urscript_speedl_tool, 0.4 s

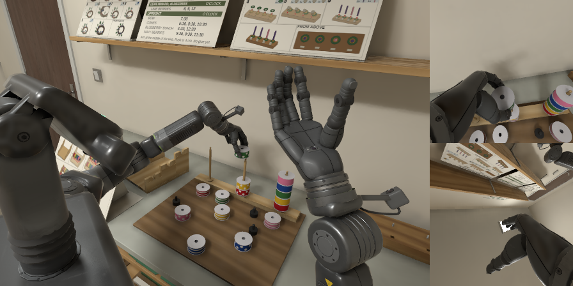R 147 72 362, -10 -99 2, -27 5 96, 96, tips 15 -12 123, 21 106 124, 4 106 125, -13 107 122, -28 104 102. L 118 459 894, 41 90 -17, -36 -1 -93, 53, tips 14 -13 124, 23 -80 125, 6 -81 125, -10 -43 56, -22 -42 51. Base. Camera 692, 1 43 90, 100 -2 0

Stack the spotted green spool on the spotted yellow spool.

speedl(in_tool([0.000, 0.000, 0.000, 0.00, 0.00, 0.00]), a=5) # right
rq_move(0) # right
set_thumb([0.000, 0.000, 0.000]) # right
set_index([0.000, 0.000, 0.000]) # right
set_middle([0.000, 0.000, 0.000]) # right
set_ring([0.000, 0.000, 0.000]) # right
set_little([0.000, 0.000, 0.000]) # right
speedl(in_tool([0.020, 0.001, 0.027, 0.00, 0.00, 0.00]), a=5) # left
rq_move(153) # left
set_thumb([0.004, 0.000, 0.002]) # left
set_index([0.000, 0.000, 0.000]) # left
set_middle([0.000, 0.000, 0.000]) # left
set_ring([0.000, 0.000, 0.000]) # left
set_little([0.000, 0.000, 0.000]) # left
set_base([0.000, 0.000, 0.000])
